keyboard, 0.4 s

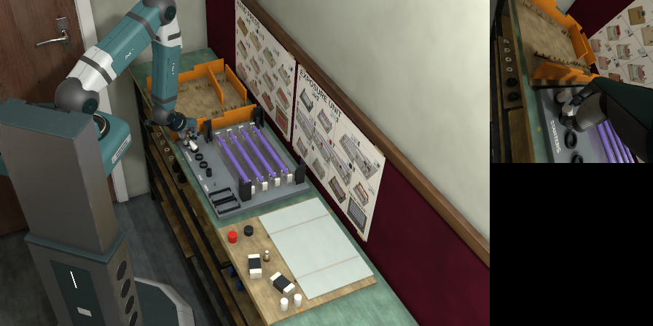R -186 1354 1550, 14 99 -8, 49 0 87, 6, tips 15 32 124, 15 63 126, 6 44 68. Base. Camera 2225, 0 68 73, 100 0 0

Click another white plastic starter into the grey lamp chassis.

> d1 r11 s1 i4 e6 j2 x6 middle 0 0 -3
